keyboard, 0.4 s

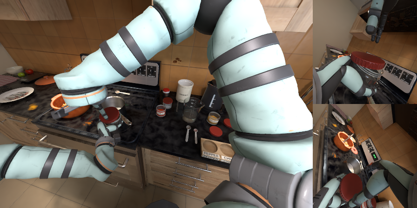R -191 272 320, 4 98 22, -42 -18 89, 81, tips 12 -11 103, 18 89 104, 4 90 105. L -180 370 357, 35 20 91, 89 24 -40, 52, tips 13 -7 103, 16 -72 103, 4 -71 107. Base. Camera 577, 1 62 78, 100 -2 0

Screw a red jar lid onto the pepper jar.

R> f7 w2 L> x15
